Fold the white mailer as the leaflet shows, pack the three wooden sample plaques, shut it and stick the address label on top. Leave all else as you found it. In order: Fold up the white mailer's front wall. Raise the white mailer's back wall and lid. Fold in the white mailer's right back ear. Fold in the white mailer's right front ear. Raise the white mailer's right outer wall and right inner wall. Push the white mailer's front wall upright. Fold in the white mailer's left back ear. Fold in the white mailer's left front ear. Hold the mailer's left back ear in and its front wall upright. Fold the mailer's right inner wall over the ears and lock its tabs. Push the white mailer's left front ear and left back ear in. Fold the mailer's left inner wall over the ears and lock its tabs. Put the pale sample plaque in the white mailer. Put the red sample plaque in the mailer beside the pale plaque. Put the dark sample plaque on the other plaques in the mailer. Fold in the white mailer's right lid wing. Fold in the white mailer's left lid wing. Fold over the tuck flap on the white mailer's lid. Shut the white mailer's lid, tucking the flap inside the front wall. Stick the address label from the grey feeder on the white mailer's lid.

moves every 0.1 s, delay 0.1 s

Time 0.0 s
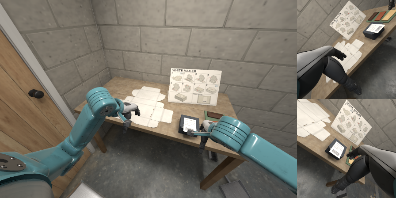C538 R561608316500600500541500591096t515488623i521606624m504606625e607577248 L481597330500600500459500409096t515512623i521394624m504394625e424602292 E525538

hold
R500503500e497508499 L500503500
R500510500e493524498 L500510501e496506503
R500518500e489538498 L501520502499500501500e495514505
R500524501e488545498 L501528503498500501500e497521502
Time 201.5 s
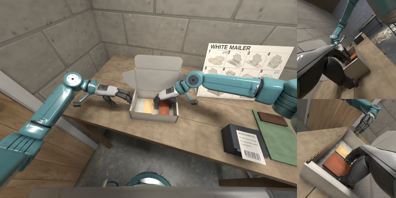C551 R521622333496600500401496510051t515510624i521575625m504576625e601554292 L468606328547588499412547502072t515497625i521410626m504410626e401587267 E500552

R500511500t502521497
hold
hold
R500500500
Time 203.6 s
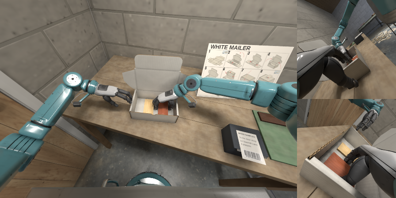C551 R521624334497600500401497510059t515507624i521581626m504581626e601555292 L468606328547588499412547502072t515497625i521410626m504410626e401587267 E500552

R502500500i500502500m500503500
R502483500t500497500m500502500
R502461500i500501500
R504448500t499502500
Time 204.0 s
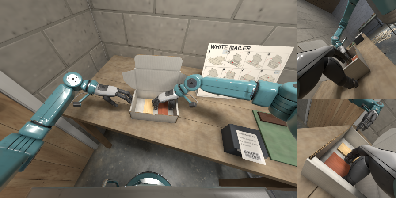C551 R522619333496600500401496510068t516503624i521585626m504586626e603551292 L468606328547588499412547502072t515497625i521410626m504410626e401587267 E500552

R507448499500501500500t500501500e512472497
R515456498500504500500t500507501i500497500m500499500e516474492
R523466497500507500500t500504500i500501500m500501500
R534479496499511500500
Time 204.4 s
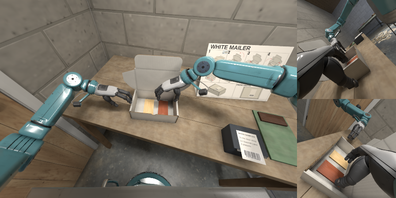C551 R526600333497600501401496514064t515506625i521584626m504586626e610542288 L468606329547588499412547502072t515497625i521410626m504410626e402587267 E500552

R543490495499515500500
R549497494500517500500t500499500
R551499494500518500500
R552500494499518500500e528495460
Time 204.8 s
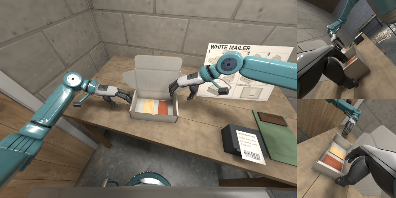C551 R542595331497600501405496532064t515507624i521586626m504587626e620540278 L468606329547588499412547502072t515497625i521410626m504410626e401587267 E500552

R552500494499518500500e525494459
R552500494500518499500
R551500494500519499500i500501500
R551500494500519500500
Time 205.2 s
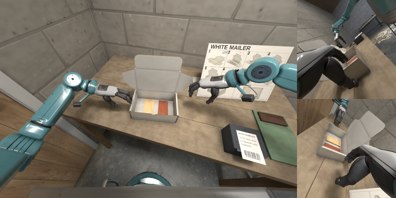C551 R567595329497600502419496559065t515507625i521587626m504587626e633538257 L468606328547588499412547502072t515497625i521410626m504410626e401587267 E500552

R551500494500518500500
R552500494500518500500
R552500494499518499500
R552500494499519499500
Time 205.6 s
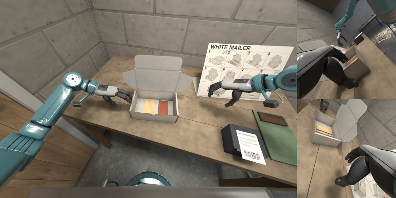C551 R589595326497600503438496578065t515507625i521587626m504587626e637538242 L468606328547588499412547502072t515497625i521410626m504410626e401587267 E500552

R551500494500519499500m500501500
R551500494500518500500
R552500494500518500500
R552500494500519500500
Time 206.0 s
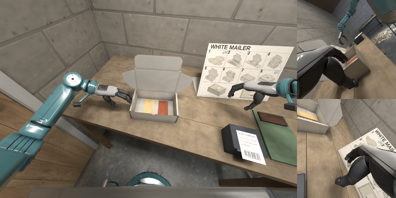C551 R608595324498600503458497591066t515507625i521587626m504587626e638537233 L468606328547588499412547502072t515497625i521410626m504410626e401587267 E500552

R552499494500519499500
R551499494500518499500e499502486 Le500500499
R551500494500518499500t500499500
R551500494500519500500
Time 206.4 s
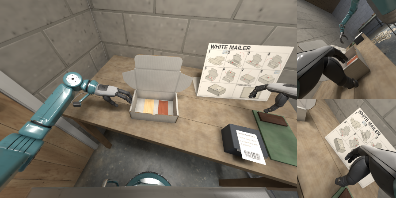C551 R630595322499600503484497599066t515507625i521587626m504587626e638536226 L468606328547588499412547502072t515497625i521410626m504410626e401587267 E500552

R552500494500519500500
R551500494500518499500
R550501494500518499500
R542510495500515499500
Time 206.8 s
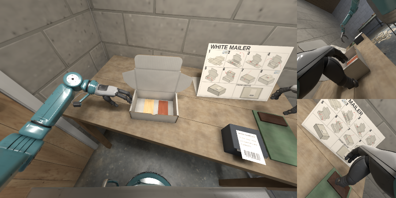C551 R651595320500600503511497599066t515506625i521587626m504587626e638536224 L468606328547588499412547502072t515497625i521410626m504410626e401587267 E500552

R532521497500511499500
R518535499500507499500
R507545500
R502535499
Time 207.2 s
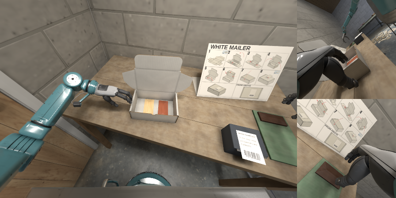C551 R666605318501600503529497596067t515506625i521587626m504587626e638537229 L468606328547588499412547502072t515497625i521410626m504410626e401587267 E500552

R500516499
hold
R499500500
hold
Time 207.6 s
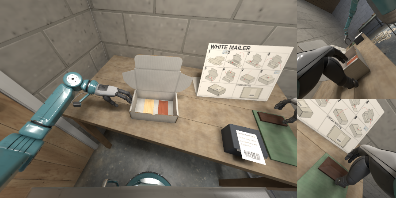C551 R666612318501600503529497596067t515506625i521587626m504587626e638538230 L468606329547588499412547502072t515497625i521410626m504410626e401587267 E500552

R499505500t500499500i500502500m500502500
R498517500500499500500
R498526500500498500500
R499527500t500499500
